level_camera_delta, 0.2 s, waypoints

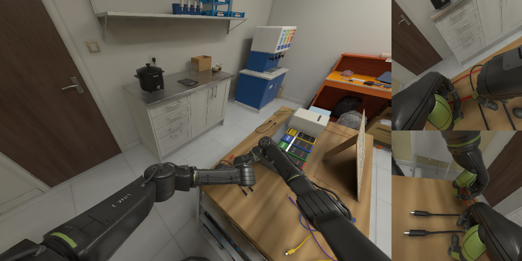R 231 629 383, -1 98 -18, -100 -2 -1, 10, tips 17 29 107, 18 65 108, 6 43 74, -10 40 66, -21 39 60. L 139 610 369, 12 99 11, 67 1 -74, 0, tips 18 -37 106, 20 -50 108, 6 -45 63, -10 -43 56, -22 -41 51. Base. Head 4 39. Camera 630, 0 63 78, 100 0 0

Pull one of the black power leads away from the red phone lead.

R499509500500500500499t500500500i500500500m500500500r500500500l500500500 L500500500t500495498i501504497m500500499r500500500l500500500
